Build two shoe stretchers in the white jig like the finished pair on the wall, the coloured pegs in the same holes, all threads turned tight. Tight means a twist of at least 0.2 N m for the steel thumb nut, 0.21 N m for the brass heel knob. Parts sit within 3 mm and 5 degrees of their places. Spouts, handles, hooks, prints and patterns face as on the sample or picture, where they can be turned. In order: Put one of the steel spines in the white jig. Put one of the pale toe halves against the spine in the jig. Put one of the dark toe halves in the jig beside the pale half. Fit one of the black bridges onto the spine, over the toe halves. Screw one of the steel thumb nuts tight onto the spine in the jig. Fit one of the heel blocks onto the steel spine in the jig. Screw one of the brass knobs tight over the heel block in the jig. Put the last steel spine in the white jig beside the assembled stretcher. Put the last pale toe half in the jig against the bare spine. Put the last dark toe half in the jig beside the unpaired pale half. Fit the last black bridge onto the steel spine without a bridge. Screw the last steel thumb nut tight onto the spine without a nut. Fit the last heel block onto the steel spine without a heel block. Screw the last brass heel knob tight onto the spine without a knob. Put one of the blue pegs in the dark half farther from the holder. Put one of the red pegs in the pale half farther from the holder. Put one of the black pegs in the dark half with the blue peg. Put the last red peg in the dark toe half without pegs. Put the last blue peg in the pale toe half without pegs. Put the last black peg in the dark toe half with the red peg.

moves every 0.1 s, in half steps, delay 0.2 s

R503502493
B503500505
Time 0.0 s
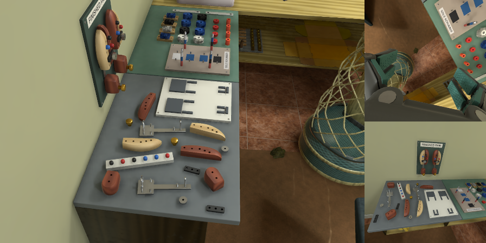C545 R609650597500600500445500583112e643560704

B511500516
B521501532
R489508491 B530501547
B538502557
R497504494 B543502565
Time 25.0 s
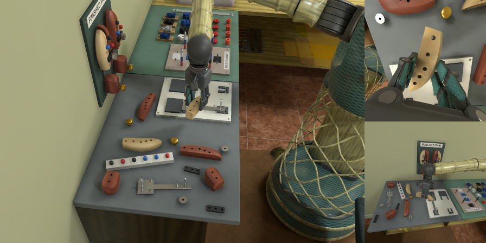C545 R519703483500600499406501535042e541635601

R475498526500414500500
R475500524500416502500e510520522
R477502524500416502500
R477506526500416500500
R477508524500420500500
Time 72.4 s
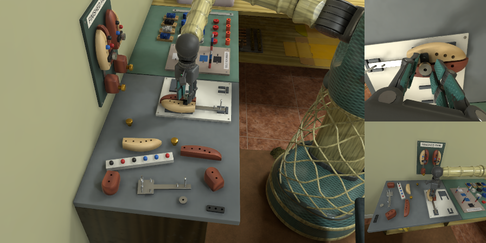C545 R511714504500600500406500533035e549646617

R502500498500400500500
R504500499500400500500
R504498501500400500500
R502498500498400500500
R502500500498400500500
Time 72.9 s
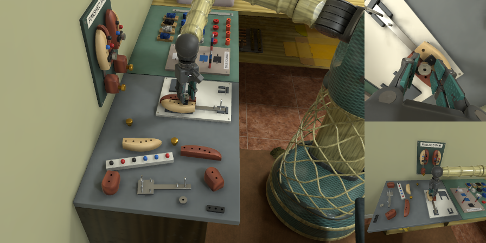C545 R511714504500600500419500442035e549646617

R502502500500400500500
R502500500500400500500
R502498498500398500500
R502500498500398500500
R502500500498400500500
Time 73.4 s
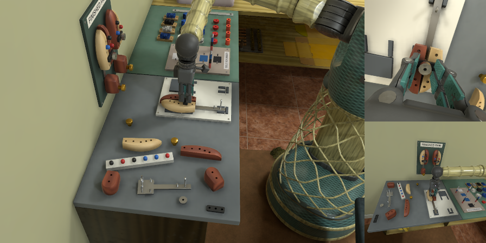C545 R511714504500600500500500400035e549645617

R502500500498400500500
R502500500500410502500
R502500500500428502500
R502500498500454500465
hold
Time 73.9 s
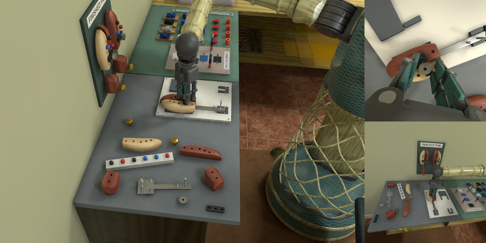C545 R511714504500600500573500432035e549645617

R502500500500496500500
hold
R502500498500516500500
R502502498500540500500
R502504498500566500500
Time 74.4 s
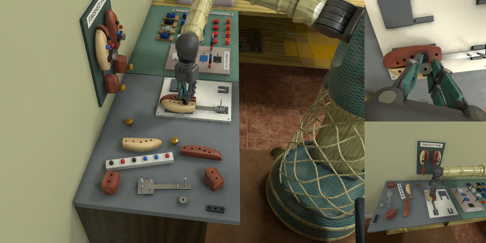C545 R511714504500600500585500448022e549645617

R502504498500586500500
R502504498500598500500
R502504498500602500500
R502504498500602500500
R502504498500602500500
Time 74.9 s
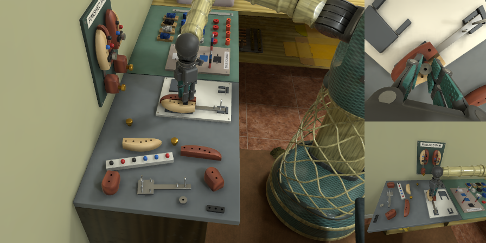C545 R511714504500600500529500404022e549645617

R502504498502602500500
R502504498502602500500
R502504498500604500500
R502504498500602500500
R502504498500602500500
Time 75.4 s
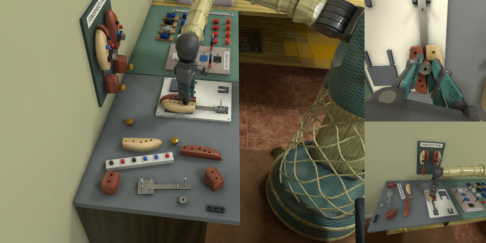C545 R511714504500600500439500421022e549645617

R502504498500602500500
R502504498500602500500
R502504498500602500500
R502504498500602498500
R502504498500602498500
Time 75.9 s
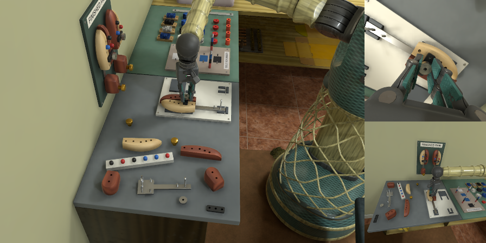C545 R511714504499600500400499504022e549645617

R502504498500604500500
R502504498500602500500
R502504498500602500500
R502504498500602500500
R502504498500602500500
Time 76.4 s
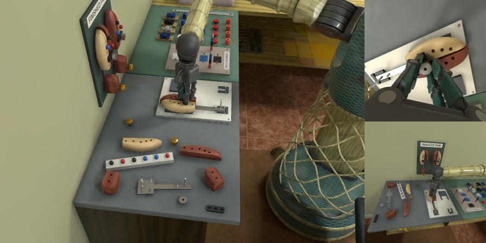C545 R511714504500600500445500584022e549644617

R502504498500604500500
R502504498500604500500
R502504498500602500500
R502504498500602500500
R502504498500602500500
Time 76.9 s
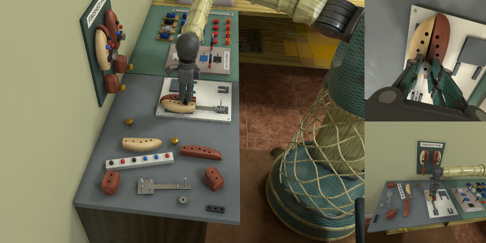C545 R511714504500600500537500593022e549644617

R502504498500602500500
R502504498500600500500
R502504498500584500500
R502504498500564500500e501518506
R502504498500536500500
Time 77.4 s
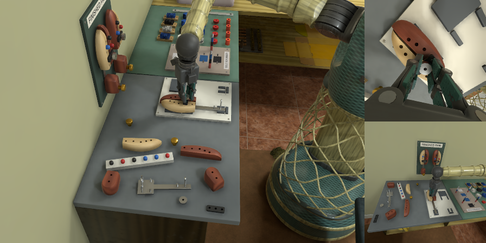C545 R511714504500600500596500527022e549644617

R502504500500516500500
hold
hold
R502504498500500500512
hold
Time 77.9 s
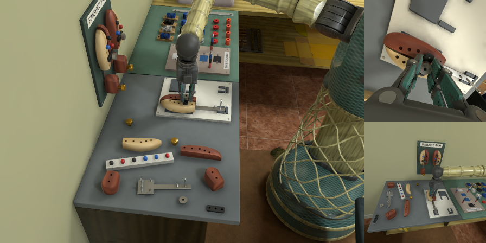C545 R511714504500600500600500504022e549646617

hold
hold
R504498501500488500500
R504498501500464500500
R502500498500438500500
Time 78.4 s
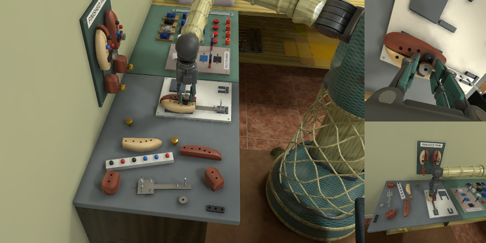C545 R511715504500600500600500505034e549646617

R502500498500414500500
R502500500500402500500
R502500500500400500500
R502500500500400500500
R502500500500398500500
